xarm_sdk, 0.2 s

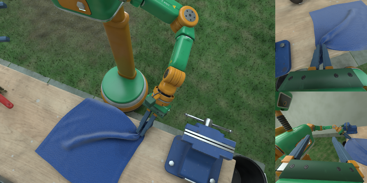R 332 -60 1187, -47 88 -7, 82 41 -40, 80. L 413 370 898, 73 -19 -66, -26 -96 -1, 8. Camera 512 440 1545, -33 -20 -92, -39 92 -6
right.set_servo_cartesian([332.2, -60.1, 1186.9, -99.8, -66.0, 37.1])
right.set_gripper_position(850)
left.set_servo_cartesian([413.3, 370.4, 897.7, -179.3, -48.9, -15.9])
left.set_gripper_position(82)

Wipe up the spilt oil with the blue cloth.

right.set_servo_cartesian([334.5, -59.3, 1186.1, -99.8, -65.9, 37.1])
left.set_servo_cartesian([450.9, 376.7, 896.1, -179.2, -49.6, -14.9])
left.set_gripper_position(62)
